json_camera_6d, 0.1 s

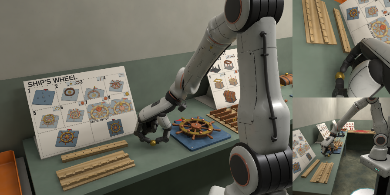R 26 180 1081, 4 92 39, -98 -3 17, 8, tips 24 45 155, 25 85 157, 9 63 89, -14 61 80, -31 59 72. Base. Camera 603, -1 -92 -38
{"arm": {"position": [0.026, 0.180, 1.081], "rotation": [-0.170, 0.392, -0.904, -0.985, -0.030, 0.172], "gripper": 0.008, "thumb": [0.024, 0.045, 0.155], "index": [0.025, 0.085, 0.157], "middle": [0.009, 0.063, 0.089], "ring": [-0.014, 0.061, 0.080], "little": [-0.031, 0.059, 0.072]}, "base": [0.000, 0.000, 0.000]}

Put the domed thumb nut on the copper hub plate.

{"arm": {"position": [0.055, 0.142, 1.084], "rotation": [-0.090, 0.392, -0.915, -0.995, 0.013, 0.104], "gripper": 0.000, "thumb": [0.025, 0.053, 0.151], "index": [0.026, 0.078, 0.153], "middle": [0.009, 0.063, 0.089], "ring": [-0.015, 0.061, 0.080], "little": [-0.030, 0.059, 0.073]}, "base": [0.000, 0.000, 0.000]}
